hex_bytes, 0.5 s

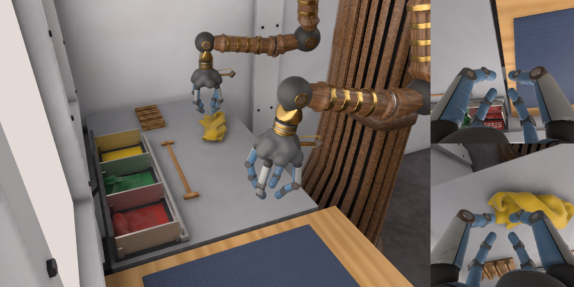R -48 730 1432, 0 100 0, -64 0 -77, 48, tips 0 -34 179, 34 0 179, 0 34 179, -34 0 179. L 133 653 785, -17 98 -4, 83 12 -54, 44, tips 0 32 178, 31 0 179, 0 -32 179, -32 0 179. Base. Camera 794, -1 54 84, 100 2 0

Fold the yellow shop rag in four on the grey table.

8007B18227FB7FF913C0F800800800800800800800800800800800800800800800800800800C69800800800800800800800800800800800800800800800
